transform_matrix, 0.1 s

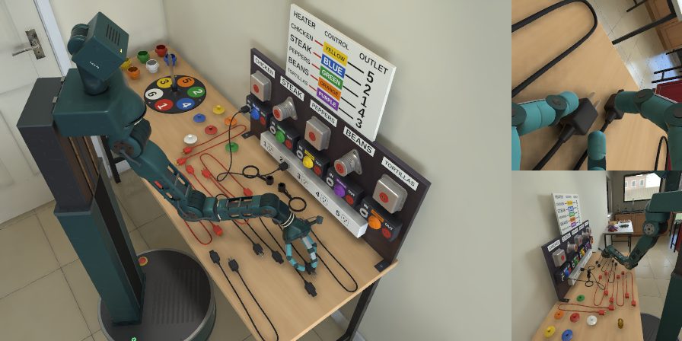R 618 -221 39, 35 -77 -53, -68 -60 42, 40, tips 0 -28 152, 24 14 152, -25 14 152. Base. Camera 362 -954 1308, 6 68 -73, 100 -8 1
matrix: 0.645 -0.680 0.349 0.618 -0.214 -0.599 -0.772 -0.221 0.733 0.423 -0.532 0.039; gripper: 0.040; thumb: 0.000 -0.028 0.152; index: 0.024 0.014 0.152; middle: -0.025 0.014 0.152
base: 0.000 0.000 0.000

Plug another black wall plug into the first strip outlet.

matrix: 0.645 -0.680 0.349 0.619 -0.213 -0.599 -0.772 -0.220 0.734 0.423 -0.531 0.026; gripper: 0.041; index: 0.024 0.014 0.153; middle: -0.024 0.014 0.153
